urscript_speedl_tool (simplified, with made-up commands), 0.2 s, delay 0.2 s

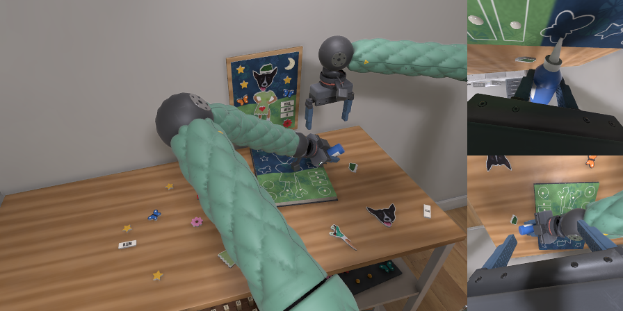R 244 561 840, 0 100 0, -96 0 -29, 110. L 310 774 937, 75 55 37, -25 -29 92, 37. Base. Camera 835, -4 63 78, 100 7 0

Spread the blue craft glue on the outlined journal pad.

right: speedl(in_tool([0.002, 0.001, -0.001, 0.00, 0.00, 0.00]), a=5)
right: rq_move(0)
left: speedl(in_tool([-0.021, 0.059, -0.010, 0.00, 0.00, 0.00]), a=5)
left: rq_move(180)
set_base([0.000, 0.000, 0.00])
